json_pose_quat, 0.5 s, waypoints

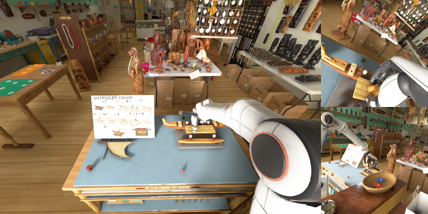R 647 209 128, 0 0 -100, 99 14 0, 33, tips 21 39 176, 34 94 178, 9 94 178, -14 58 89, -31 56 82. Base. Camera 21 190 758, 72 30 -62, 38 -92 0
{"arm": {"position": [0.647, 0.209, 0.128], "rotation": [0.002, 0.654, 0.757, -0.002], "gripper": 0.033, "thumb": [0.021, 0.039, 0.176], "index": [0.034, 0.094, 0.178], "middle": [0.009, 0.094, 0.178], "ring": [-0.014, 0.058, 0.089], "little": [-0.031, 0.056, 0.082]}, "base": [0.000, 0.000, 0.000]}

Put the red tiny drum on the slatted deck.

{"arm": {"position": [0.647, 0.209, 0.139], "gripper": 0.034, "ring": [-0.014, 0.057, 0.094], "little": [-0.030, 0.055, 0.084]}}
